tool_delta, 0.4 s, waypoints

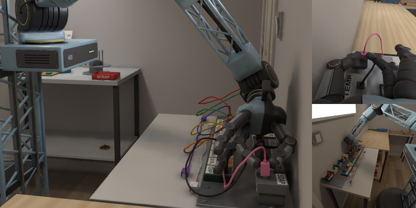R 228 304 801, -14 46 -87, -99 0 16, 11, tips 0 -19 175, 30 95 176, 0 15 177, -30 95 177. Base. Camera 394, 0 22 97, 100 0 0

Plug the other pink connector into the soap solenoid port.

R497500503500500500501t500497501i500523486m500504501r500521488 B500500500
